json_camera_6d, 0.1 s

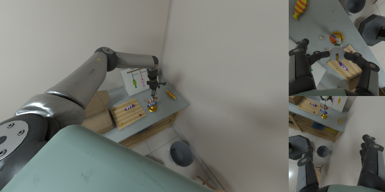R 568 150 311, -34 -13 93, 66 -74 14, 126, tips 0 -75 145, 23 74 147, 0 74 147, -23 74 147. L 90 -24 836, 16 64 75, -28 76 -59, 34, tips 0 27 128, 23 -78 145, 0 -25 131, -23 -82 144. Base. Head 23 52. Camera 887, 0 -62 -78
{"right": {"position": [0.568, 0.150, 0.311], "rotation": [-0.671, -0.662, -0.334, 0.661, -0.738, 0.136], "gripper": 0.126, "thumb": [0.000, -0.075, 0.145], "index": [0.023, 0.074, 0.147], "middle": [0.000, 0.074, 0.147], "ring": [-0.023, 0.074, 0.147]}, "left": {"position": [0.090, -0.024, 0.836], "rotation": [0.948, 0.117, -0.297, -0.279, 0.757, -0.590], "gripper": 0.034, "thumb": [0.000, 0.027, 0.128], "index": [0.023, -0.078, 0.145], "middle": [0.000, -0.025, 0.131], "ring": [-0.023, -0.082, 0.144]}, "base": [0.000, 0.000, 0.000], "head": [0.399, 0.901]}

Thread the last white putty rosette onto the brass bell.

{"right": {"position": [0.567, 0.149, 0.311], "rotation": [-0.672, -0.661, -0.334, 0.660, -0.739, 0.134], "gripper": 0.126, "thumb": [0.000, -0.075, 0.145], "index": [0.023, 0.074, 0.147], "middle": [0.000, 0.074, 0.147], "ring": [-0.023, 0.074, 0.147]}, "left": {"position": [0.091, -0.014, 0.846], "rotation": [0.913, 0.018, -0.408, -0.278, 0.760, -0.588], "gripper": 0.018, "thumb": [0.000, 0.021, 0.126], "index": [0.023, -0.078, 0.145], "middle": [0.000, -0.015, 0.127], "ring": [-0.023, -0.082, 0.144]}, "base": [0.000, 0.000, 0.000], "head": [0.399, 0.900]}
